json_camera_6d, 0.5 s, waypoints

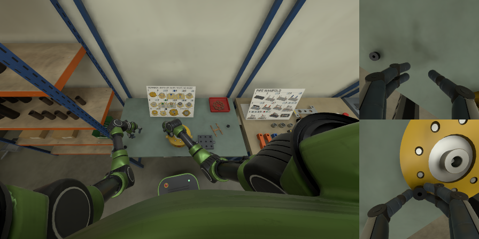R -88 113 995, 0 50 86, 79 53 -31, 20, tips 0 -19 145, 12 17 146, -12 18 146. L -353 118 979, 0 50 87, 79 -53 30, 35, tips 0 26 145, 12 -25 147, -12 -26 147. Base. Head -11 60. Camera 1828, 0 -50 -87
{"right": {"position": [-0.088, 0.113, 0.995], "rotation": [0.619, -0.678, 0.397, 0.786, 0.534, -0.312], "gripper": 0.020, "thumb": [0.000, -0.019, 0.145], "index": [0.012, 0.017, 0.146], "middle": [-0.012, 0.018, 0.146]}, "left": {"position": [-0.353, 0.118, 0.979], "rotation": [-0.611, -0.686, 0.394, 0.791, -0.531, 0.302], "gripper": 0.035, "thumb": [0.000, 0.026, 0.145], "index": [0.012, -0.025, 0.147], "middle": [-0.012, -0.026, 0.147]}, "base": [0.000, 0.000, 0.000], "head": [-0.186, 1.050]}

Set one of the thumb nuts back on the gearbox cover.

{"right": {"position": [-0.087, 0.113, 0.994], "rotation": [0.654, -0.656, 0.377, 0.757, 0.568, -0.325], "gripper": 0.035, "thumb": [0.000, -0.027, 0.145], "index": [0.012, 0.025, 0.146], "middle": [-0.012, 0.025, 0.146]}, "left": {"position": [-0.353, 0.118, 0.979], "rotation": [-0.611, -0.686, 0.394, 0.791, -0.532, 0.302], "gripper": 0.034, "thumb": [0.000, 0.027, 0.145], "index": [0.012, -0.025, 0.147], "middle": [-0.012, -0.026, 0.147]}, "base": [0.000, 0.000, 0.001], "head": [-0.186, 1.050]}
